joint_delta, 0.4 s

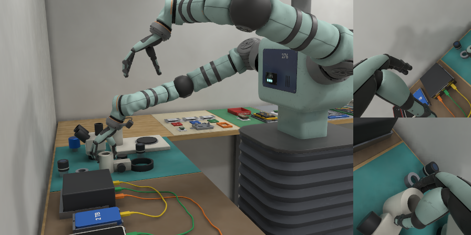R joints 56 35 -49 59 65 -69 51, 628 -229 55, -12 0 -99, 99 1 -12, 46, tips 13 11 105, 18 68 105, 3 69 105. L joints 109 31 -76 84 105 -101 109, 520 -41 375, 0 0 -100, -100 0 0, 81, tips 13 10 103, 18 -89 104, 3 -90 105. Torso joints 340. Base. Camera 715 922 464, -29 -93 -23, -95 30 -1

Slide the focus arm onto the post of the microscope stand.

R509510506517515474509485t503537489i499475494m501486497 L500501500502500500501500 B500500500
